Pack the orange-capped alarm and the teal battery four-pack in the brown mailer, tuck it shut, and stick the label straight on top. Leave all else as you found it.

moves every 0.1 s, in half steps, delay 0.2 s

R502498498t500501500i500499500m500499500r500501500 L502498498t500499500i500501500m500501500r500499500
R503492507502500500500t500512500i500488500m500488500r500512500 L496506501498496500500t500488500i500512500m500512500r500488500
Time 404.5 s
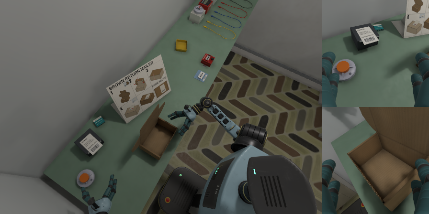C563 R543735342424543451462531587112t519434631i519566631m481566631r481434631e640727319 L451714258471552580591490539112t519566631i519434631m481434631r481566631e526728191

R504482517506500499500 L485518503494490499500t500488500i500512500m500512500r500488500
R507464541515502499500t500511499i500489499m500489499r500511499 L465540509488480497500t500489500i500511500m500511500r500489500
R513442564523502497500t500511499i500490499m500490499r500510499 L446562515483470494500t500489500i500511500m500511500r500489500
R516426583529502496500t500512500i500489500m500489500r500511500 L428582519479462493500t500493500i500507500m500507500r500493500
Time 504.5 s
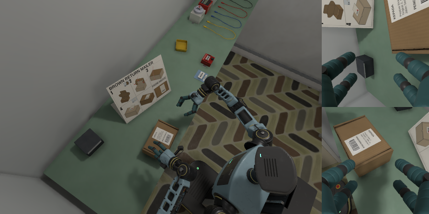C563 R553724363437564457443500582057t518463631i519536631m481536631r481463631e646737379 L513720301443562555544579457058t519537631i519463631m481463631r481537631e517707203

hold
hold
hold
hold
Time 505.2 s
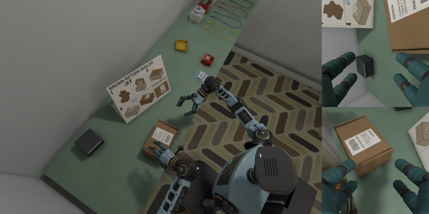C563 R553724363437564457443500582057t518463631i519536631m481536631r481463631e646737379 L513720301443562555544579457058t519537631i519463631m481463631r481537631e517707203

done
